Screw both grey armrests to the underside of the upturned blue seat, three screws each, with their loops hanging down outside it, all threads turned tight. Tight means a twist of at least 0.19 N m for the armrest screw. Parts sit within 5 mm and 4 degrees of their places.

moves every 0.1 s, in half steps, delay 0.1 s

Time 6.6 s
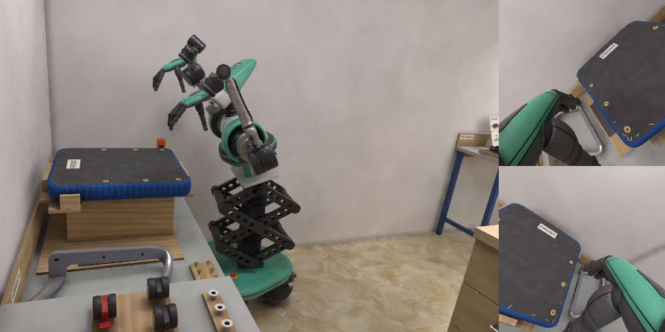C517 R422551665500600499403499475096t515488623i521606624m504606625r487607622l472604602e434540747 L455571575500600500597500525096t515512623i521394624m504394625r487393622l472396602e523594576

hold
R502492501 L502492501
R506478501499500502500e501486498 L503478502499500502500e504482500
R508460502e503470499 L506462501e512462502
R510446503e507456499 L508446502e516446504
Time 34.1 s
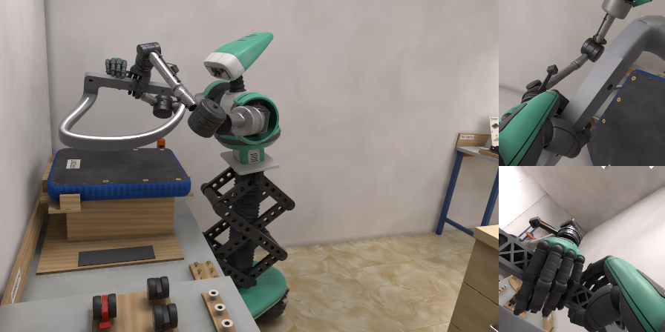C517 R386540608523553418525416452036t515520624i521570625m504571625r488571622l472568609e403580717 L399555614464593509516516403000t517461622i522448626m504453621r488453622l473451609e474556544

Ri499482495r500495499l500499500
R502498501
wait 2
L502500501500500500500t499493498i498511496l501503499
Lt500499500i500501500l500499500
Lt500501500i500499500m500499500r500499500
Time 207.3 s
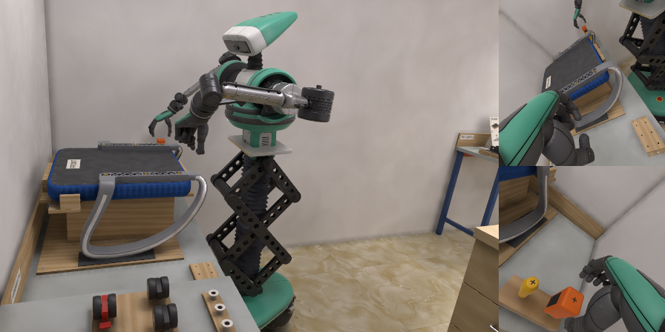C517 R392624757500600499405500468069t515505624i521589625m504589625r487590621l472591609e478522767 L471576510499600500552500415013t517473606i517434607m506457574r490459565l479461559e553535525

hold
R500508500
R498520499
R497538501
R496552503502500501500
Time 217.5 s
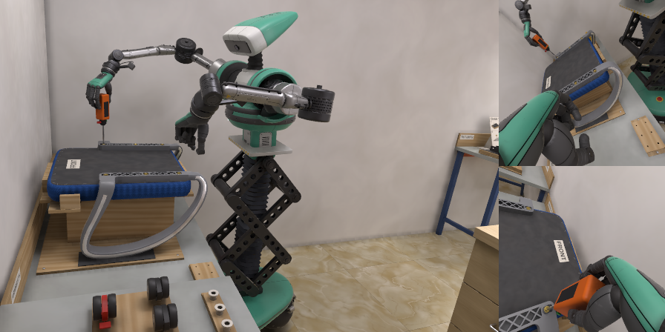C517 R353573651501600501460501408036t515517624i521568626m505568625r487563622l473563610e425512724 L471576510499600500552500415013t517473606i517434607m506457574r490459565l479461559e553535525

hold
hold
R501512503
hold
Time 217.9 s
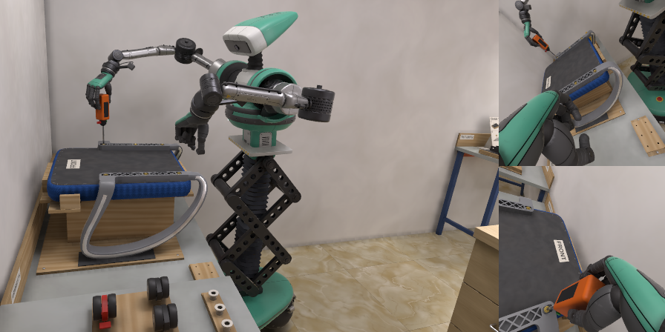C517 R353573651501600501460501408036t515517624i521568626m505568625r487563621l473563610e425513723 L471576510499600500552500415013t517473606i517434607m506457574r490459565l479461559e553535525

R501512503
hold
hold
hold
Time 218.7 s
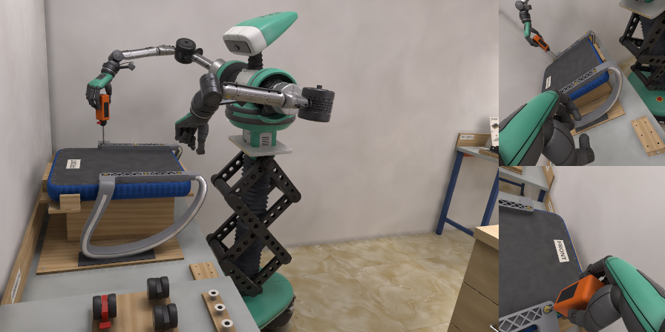C517 R353574651501600501460501408036t515517624i521568626m505568625r487563621l473563610e425513724 L471576510499600500552500415013t517473606i517434607m506457574r490459565l479461559e553535525

R499512502
hold
R501512503
R501512503
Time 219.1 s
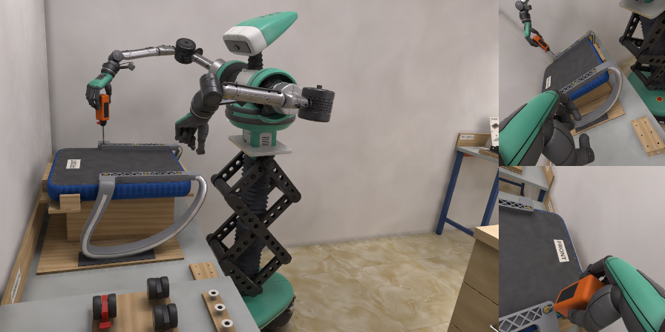C517 R353574651501600501460501408036t515517624i521568626m505568625r487563621l473563610e425513723 L471576510499600500552500415013t517473606i517434607m506457574r490459565l479461559e553535525

hold
hold
hold
hold
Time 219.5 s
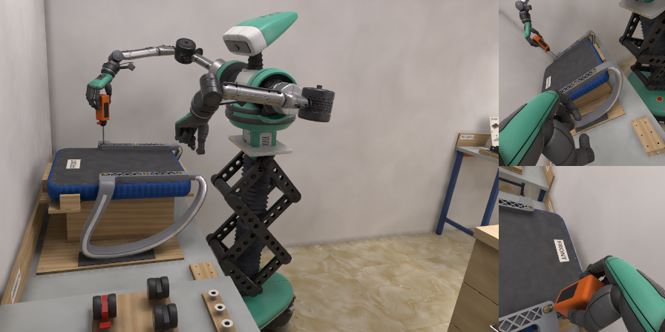C517 R353574651501600501460501408036t515517624i521568626m505568625r487563621l473563610e425513724 L471576510499600500552500415013t517473606i517434607m506457574r490459565l479461559e553535525

hold
hold
hold
Rt501534490m500488495
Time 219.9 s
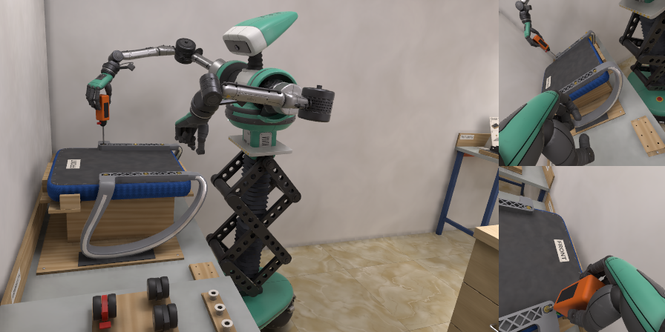C517 R353574651501600501460501408036t515517624i521568626m505568625r487563621l473563610e425513724 L471576510499600500552500415013t517473606i517434607m506457574r490459565l479461559e553535525

hold
hold
hold
Rt506535490i499481494
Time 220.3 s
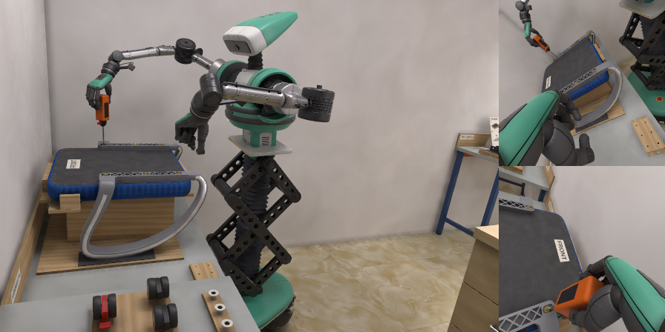C517 R353574651501600501460501408036t510517624i521566625m505569625r487564622l473563610e425513724 L471576510499600500552500415013t517473606i517434607m506457574r490459565l479461559e553535525

Rt510535490i499482494
Rt514536491i499484495
Rt518536490
Rt522537491i498487496m498487496
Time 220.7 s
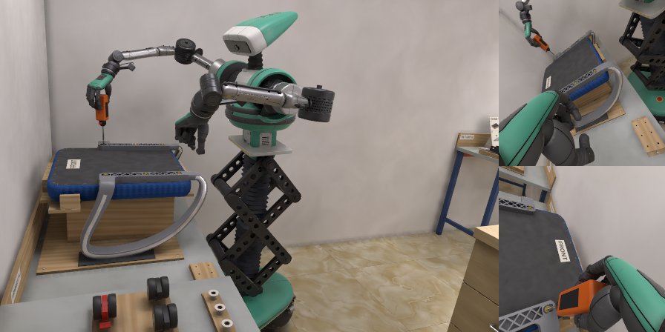C517 R353574651501600501461501408035t501516623i522562625m506569625r487563622l473563610e425513724 L471576510499600500552500415013t517473606i517434607m506457574r490459565l479461559e553535525

R497508501t524538490m498486496
Rt526538490
R497504501501502498500t527538489
R497500501501498498500t528539489
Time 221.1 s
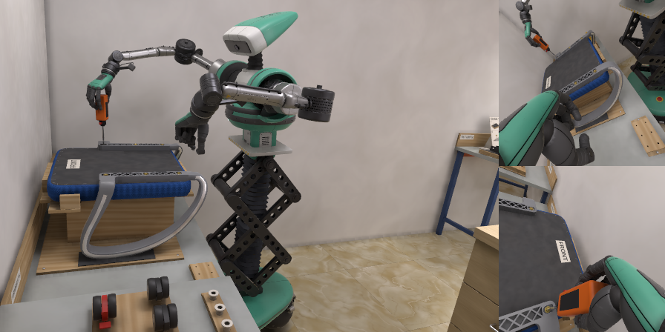C517 R353574651501600501463501407035t502516623i521563625m505569625r487563622l473563610e425514724 L471576510499600500552500415013t517473606i517434607m506457574r490459565l479461559e553535525

R499496502503488499500
R499494502502478501500
R500492500502470501500
R500492500500466500500t523538488i499484494r500498500
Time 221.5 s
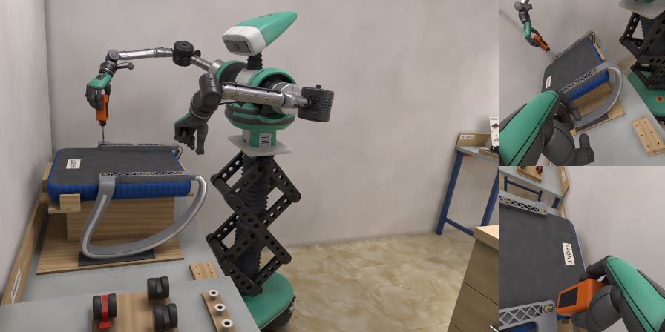C517 R353574651501600501477501403036t508516624i521565626m504569625r487562621l473563610e424516723 L470577510500600500552500415013t517473606i517434607m506457574r490459565l479461559e553535525

R501492498500464500500
R503492499500464500500
R504490497502464501500t515537488i499480493m500487495
R503490499500466500500t512536488m500488495r500502501
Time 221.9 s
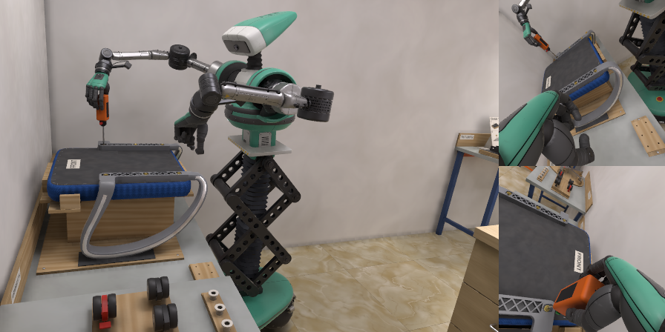C517 R353574652501600502508502400036t521518624i521568626m503568625r487559621l473563610e420521715 L470576510500600500552500415013t517473606i517434607m506457574r490459565l479461559e553535525

R504490500500468500500t508535489i499477492
R503490502500476500500t504534490m500490496r500498499
R504490500502486501500t500533490m501492497
Rt497533490
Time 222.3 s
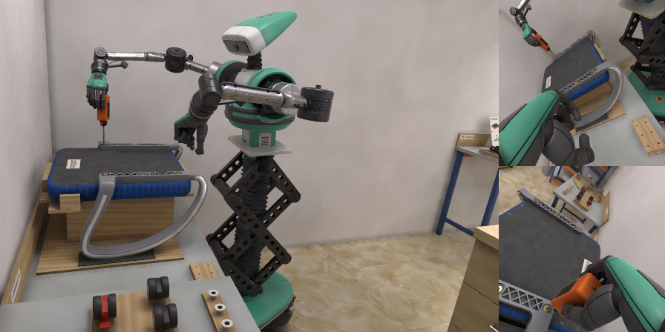C517 R353574651500600501526501403034t528518624i521569626m503565624r487560621l473563610e418523710 L470577510500600500552500415013t517473606i517434607m506457574r490459565l479461559e553535525

R502496501t495533490
Rt494533490
hold
Rt494533490m500491496
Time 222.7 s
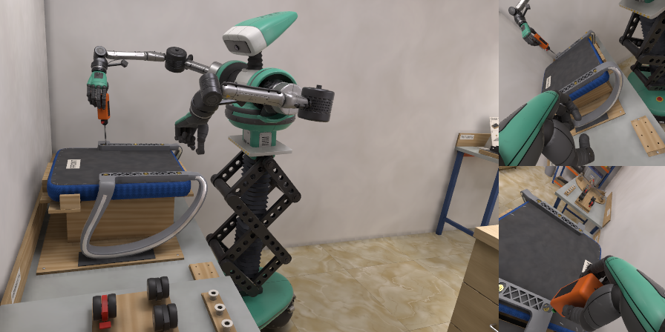C517 R353573652500600502526502404035t525518624i521569626m504566625r487558621l473563610e418523709 L471576510500600500552500415013t517473606i517434607m506457574r490459565l479461559e553535525

R502496501
R504490500
R508482502t496533490i499477492m501490496r501498500
R518472508500502500500
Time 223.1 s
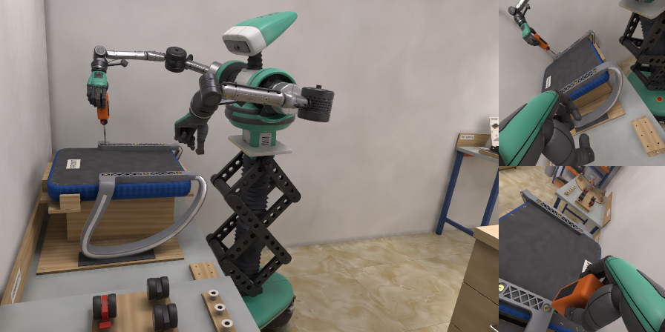C517 R354572652500600502526502404035t521518624i521569626m503567625r487559621l473563610e418522710 L471577510500600500552500415013t517473606i517434607m506457574r490459565l479461559e553535525

R531468515500506500500t496533490
R542470519499516502500
R547478519499524502500
R546486516499532502500t498534490i498479493r500498499e542474576
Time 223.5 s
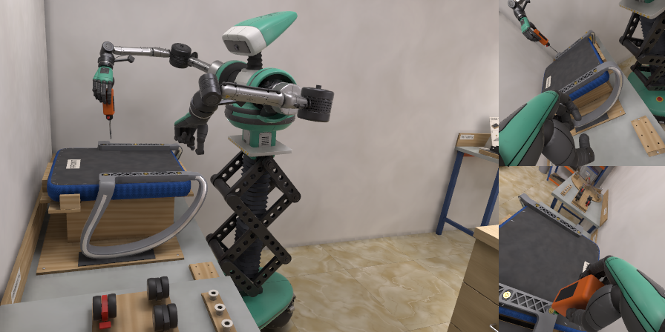C517 R360567654499600502519502402036t518517624i522568626m504568625r488560622l473563610e421518719 L470577510500600500552500415013t517473606i517434607m506457574r490459565l479461559e553535525

R542492514500538500500e544478568
R540496515500540500500e546482565
R538496514499540502500
R538496514501540503500t498534490r501496499
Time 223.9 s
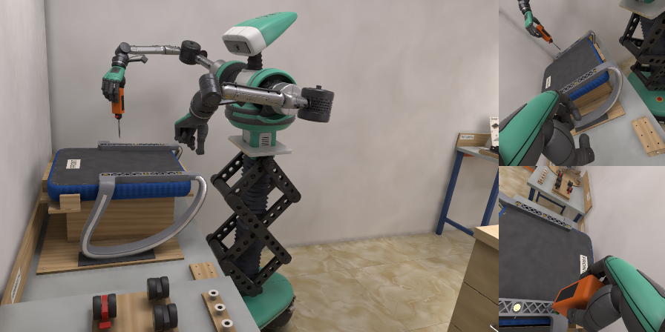C517 R368566658499600502493502400036t517517624i520568626m503568625r487560621l473563610e430514733 L470576510500600500552500415013t517473606i517434607m506457574r490459565l479461559e553535525

R540498515501538503500
R541498513499534502500
R541500513499530502500
R540506515500520500500
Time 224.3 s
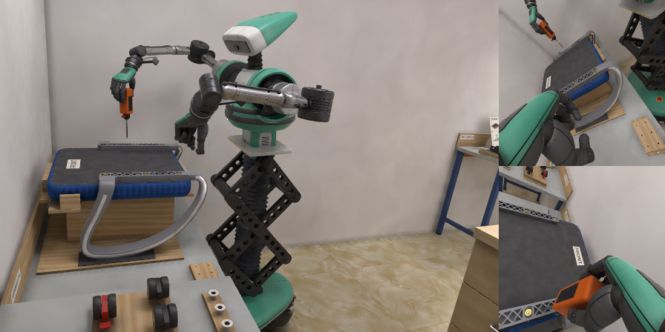C517 R376566661498600502467501406036t515517624i520568626m503568625r487560622l473563610e439513744 L471576510500600500552500415013t517473606i517434607m506457574r490459565l479461559e553535525

R536510513500512500500
R529510509
R519506506
hold
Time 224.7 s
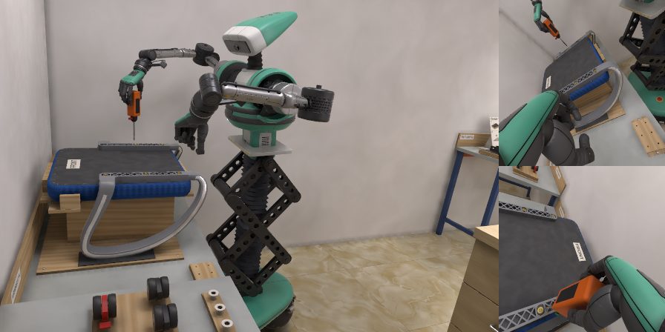C517 R383568663497600501460500408036t515517624i520568626m503568625r487560622l473563610e444515750 L471576510500600500552500415013t517473606i517434607m506457574r490459565l479461559e553535525

Rt498534490r501497498
hold
hold
R502500501r501495498
